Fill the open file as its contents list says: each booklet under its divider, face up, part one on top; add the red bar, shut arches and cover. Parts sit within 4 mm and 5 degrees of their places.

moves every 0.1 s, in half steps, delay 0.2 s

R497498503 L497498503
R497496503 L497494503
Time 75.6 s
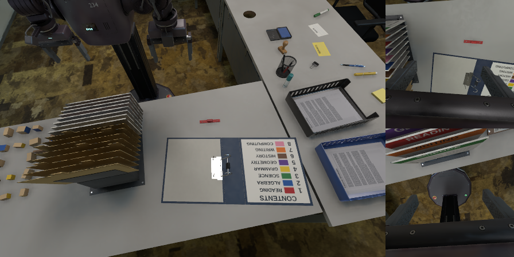C563 R372623396500600500400500497110e308540445 L474615382500600500600500503110e476548458

R499486502e503488497 L497484501e498486495
R499472502e504472495 L499472502e499472496
R497460503e503462497 L499460504e499462496
R497452503e504458501 L497450503e494458494
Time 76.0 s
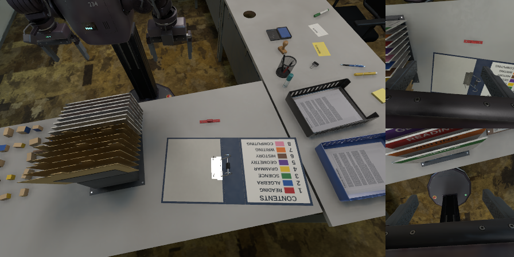C563 R373620396500600500400500497110e308537445 L474612381500600500600500503110e475545458

R497448503e504458501 L497446503e491456495
R497454503e503460499 L497454503e496458494
R497460501e503460497 L497458501e498460495
R499460502e503460497 L497460501e498460495
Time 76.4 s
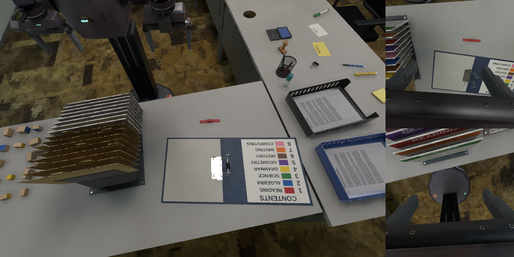C563 R372608396500600500400500497110e308528446 L474600382500600500600500503110e475536458

R499460502e503460497 L499460502e498460495
R497460503e503460497 L499458504e499460496
R497460503e501460496 L497458503e499460496
R497458503e503460497 L497458503e499460496
